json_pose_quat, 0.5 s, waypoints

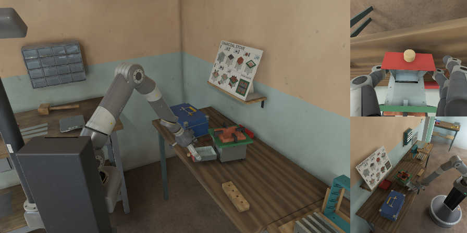R 537 -432 62, 14 -52 -84, 97 26 0, 90, tips 0 -59 176, 30 95 176, 0 55 178, -30 99 175. Base. Camera -728 -425 931, 89 8 -45, 6 -100 -5
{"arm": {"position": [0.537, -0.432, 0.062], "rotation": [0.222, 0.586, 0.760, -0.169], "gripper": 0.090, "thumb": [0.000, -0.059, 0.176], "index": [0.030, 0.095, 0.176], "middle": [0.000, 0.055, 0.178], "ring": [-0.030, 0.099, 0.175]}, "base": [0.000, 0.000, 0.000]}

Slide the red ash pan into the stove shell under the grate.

{"arm": {"position": [0.536, -0.436, 0.060], "rotation": [0.226, 0.584, 0.761, -0.170], "gripper": 0.075, "thumb": [0.000, -0.028, 0.172], "middle": [0.000, 0.012, 0.169], "ring": [-0.030, 0.098, 0.175]}}
